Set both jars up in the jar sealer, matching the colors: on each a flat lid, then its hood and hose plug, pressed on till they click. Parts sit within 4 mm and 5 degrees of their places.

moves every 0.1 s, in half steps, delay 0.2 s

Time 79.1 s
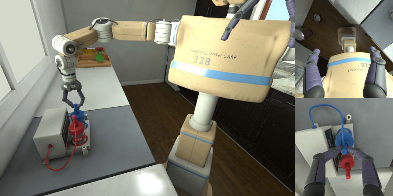C529 R415603414500600500599500517010t500488644i500514645e452512447 L574504351500600500411500546126t500575646i500426647e635441371

hold
hold
hold
hold
hold
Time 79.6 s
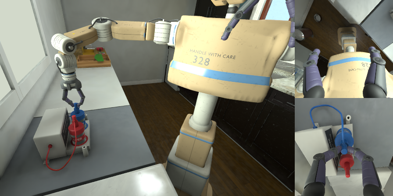C529 R415602415500600500599500517010t500488645i500514645e452512449 L575503351500600500411500546126t500575646i500426647e636441371

R504502501t500520490i500470485
R504506501t500507497i500489496
R504504501t500499500i500501500
Rt500497500i500503500
Rt500496500i500505500
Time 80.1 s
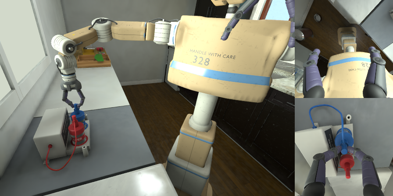C529 R415603414500600500599500517011t500487645i500515645e452512448 L574503351500600500411500546126t500575646i500426647e636441371

R504496503t500481500i500518500
R504480503t500479500i500517501
R508458503t500485501i500512501
R521438507t500496501
R541430514
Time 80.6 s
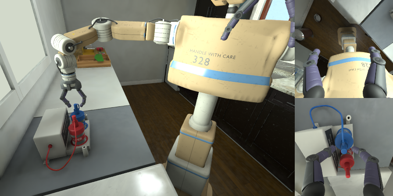C529 R415602415500600500599500517041t500471646i500528646e452512448 L574503351500600500411500546126t500575646i500426647e636441371

R566448523t500501500i500501500e508482560 Le492504499
R585476530
R592498533
R587508532
R569516523
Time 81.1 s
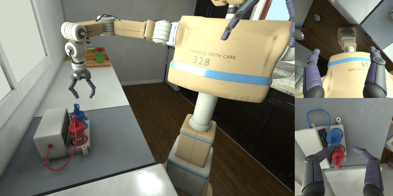C529 R429590419499600499599501517050t500466646i500533647e453508462 L575503351500600500411500545126t500575646i500426647e636441371

R548520515
R525512507
hold
hold
hold
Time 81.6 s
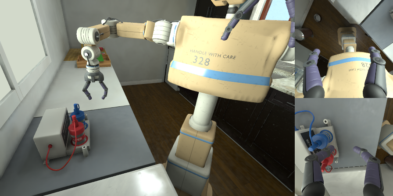C529 R441594424500600500599500517050t500466646i500533647e456512472 L574503351500600500411500546126t500575646i500426647e635441371

hold
hold
hold
hold
hold
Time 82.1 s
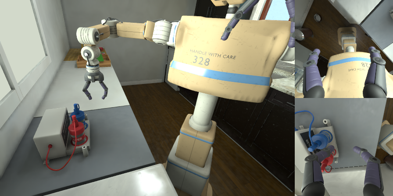C529 R441594424500600500599500517050t500466646i500533647e456512472 L575503351500600500411500546126t500575646i500426647e635441371

hold
hold
hold
hold
hold
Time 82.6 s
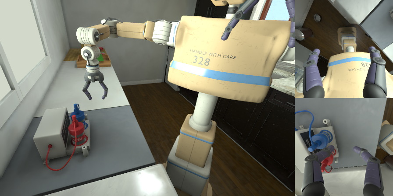C529 R441594424500600500599500517050t500466646i500533647e456512472 L574503351500600500411500546126t500575646i500426647e635441371

done
